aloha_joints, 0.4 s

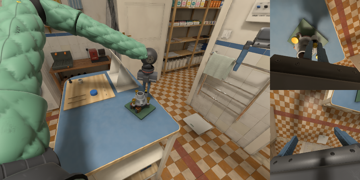R joints 111 50 -81 119 -66 105 -93, 598 -189 1215, 0 0 -100, 24 97 0, 110. L joints -49 137 45 120 109 -65 -111, 663 213 978, 0 0 -100, 13 -99 0, 15. Torso joints 596. Base. Head 26 36. Camera 141 38 1371, 73 35 -59, 44 -90 0
[-0.861, 2.385, 0.787, 2.096, 1.897, -1.127, -1.941, 0.13, 1.937, 0.881, -1.409, 2.082, -1.143, 1.832, -1.621, 1.00, 0.596, 0.000, 0.000, 0.000, 0.451, 0.621]

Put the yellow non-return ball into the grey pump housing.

[-0.872, 2.383, 0.782, 2.093, 1.896, -1.121, -1.946, 0.12, 1.937, 0.881, -1.409, 2.082, -1.144, 1.832, -1.621, 1.00, 0.596, 0.000, 0.000, 0.000, 0.452, 0.621]
